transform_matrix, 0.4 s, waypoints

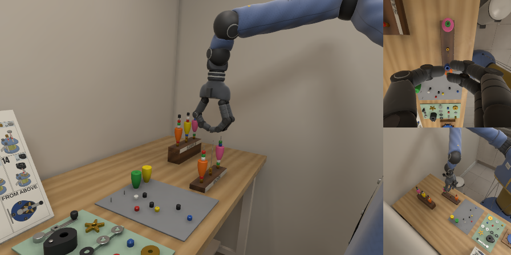R 715 -87 191, -1 1 -100, -91 -42 1, 5, tips 0 -16 159, 15 14 161, -15 11 160. Base. Camera 44 453 393, 81 -55 -22, -54 -84 7
matrix: 0.419 -0.908 -0.010 0.715 -0.908 -0.419 0.005 -0.087 -0.009 0.007 -1.000 0.191; gripper: 0.005; thumb: 0.000 -0.016 0.159; index: 0.015 0.014 0.161; middle: -0.015 0.011 0.160
base: 0.000 0.000 0.000

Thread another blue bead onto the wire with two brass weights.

matrix: 0.479 -0.878 -0.007 0.717 -0.878 -0.479 -0.001 -0.098 -0.003 0.007 -1.000 0.180; gripper: 0.004; thumb: 0.000 -0.015 0.158; index: 0.015 0.013 0.161
